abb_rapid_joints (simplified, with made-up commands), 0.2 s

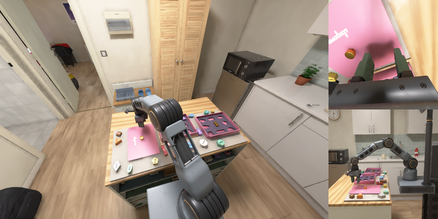R joints -19 43 78 -1 59 -54, 576 174 980, -1 -1 -100, 96 -29 0, 44. Torso joints 546. Base. Camera 22 146 1581, 73 -18 -66, -24 -97 0
MoveAbsJ [-18.8,43.2,78.5,-0.6,58.8,-54.0], v10, fine, tool0;
g_MoveTo 44.0;
Set_torso [545.9];
Set_base [0.0,0.0,0.0];

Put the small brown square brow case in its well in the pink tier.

MoveAbsJ [-23.8,46.2,73.2,-0.1,60.9,-46.3], v300, fine, tool0;
